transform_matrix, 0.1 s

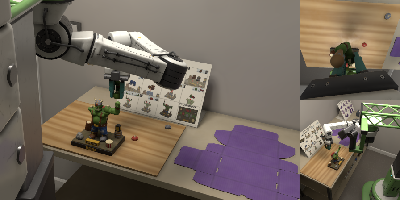R 694 -161 1035, 0 -1 -100, -13 -99 1, 29. Base. Camera -626 -253 1651, 90 -3 -43, 0 -100 7
matrix: 0.991 -0.135 0.001 0.694 -0.135 -0.991 -0.008 -0.161 0.002 0.008 -1.000 1.035; gripper: 0.029
base: 0.000 0.000 0.000

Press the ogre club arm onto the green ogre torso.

matrix: 0.997 0.083 0.002 0.684 0.083 -0.997 -0.007 -0.145 0.002 0.008 -1.000 1.051; gripper: 0.025
